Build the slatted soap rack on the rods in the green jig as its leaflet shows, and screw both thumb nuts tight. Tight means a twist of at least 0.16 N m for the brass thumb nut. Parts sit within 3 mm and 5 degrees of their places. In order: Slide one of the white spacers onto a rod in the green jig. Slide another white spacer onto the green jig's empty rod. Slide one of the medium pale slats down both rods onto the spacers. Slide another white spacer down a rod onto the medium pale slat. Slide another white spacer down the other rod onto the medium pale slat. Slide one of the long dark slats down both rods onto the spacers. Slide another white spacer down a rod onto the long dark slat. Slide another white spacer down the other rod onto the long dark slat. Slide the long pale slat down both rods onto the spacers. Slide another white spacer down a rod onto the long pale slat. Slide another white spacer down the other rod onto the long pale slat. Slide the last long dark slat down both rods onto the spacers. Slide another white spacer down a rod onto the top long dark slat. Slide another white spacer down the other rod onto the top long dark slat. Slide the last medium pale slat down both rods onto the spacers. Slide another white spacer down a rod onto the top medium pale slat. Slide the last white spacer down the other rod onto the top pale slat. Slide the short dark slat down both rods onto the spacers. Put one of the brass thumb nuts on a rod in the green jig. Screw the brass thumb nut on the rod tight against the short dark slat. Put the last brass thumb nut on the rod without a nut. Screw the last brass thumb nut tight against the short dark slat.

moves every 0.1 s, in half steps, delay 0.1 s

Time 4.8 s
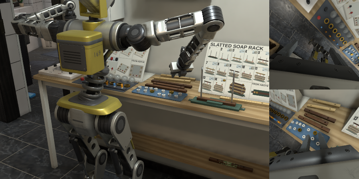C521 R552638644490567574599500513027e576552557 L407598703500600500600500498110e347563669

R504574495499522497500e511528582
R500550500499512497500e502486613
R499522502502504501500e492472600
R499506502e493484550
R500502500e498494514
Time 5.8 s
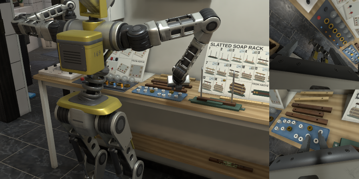C521 R553652643501567575600500499027e577552579 L407598703500600500600500498110e347563669

hold
hold
hold
hold
hold
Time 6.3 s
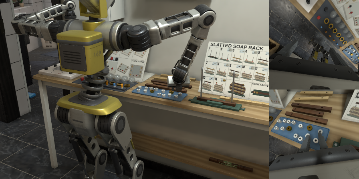C521 R553653643501567575600500499027e574549589 L407598703500600500600500498110e347563669

L500504500
Re497498497 L500512500e500512500
Re495498491 L500522500e500522500
R499498502e494498489 L500526500e500530500
Re493496486 L500530500e500532500
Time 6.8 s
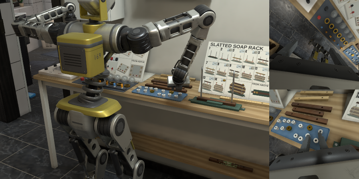C521 R553653644501567574600500499027e573549587 L407602703500600500600500498110e347567669

Re491498485 L500536500e500536500
Re490500484 L500536500e500538500
R500500500e490500484 L500536500e500538500
Re490500484 L500534500e500534500
Re491500487 L500528500e500528500
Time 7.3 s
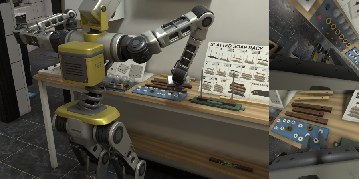C521 R553653643501567574600500499027e571549583 L407612703500600500600500498110e347577669

Re493502490 L500520500e500522500
R500502500 L500514500e500514500
hold
hold
hold
hold
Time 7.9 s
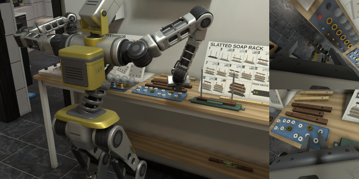C521 R553653643501567574600500499027e570549582 L407615703500600500600500498110e347580669

R500512500
R500526500e514528498
R501536498e520542489
R501538498e522548486
R500530500e518536489
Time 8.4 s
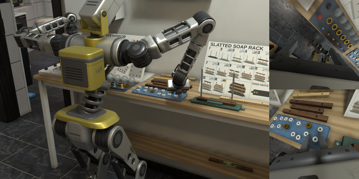C521 R553659643501567574600500499027e572555581 L407616703500600500600500498110e347581669

R500518500e511522490
Re505508494
R500502500
hold
R500500500498500499488
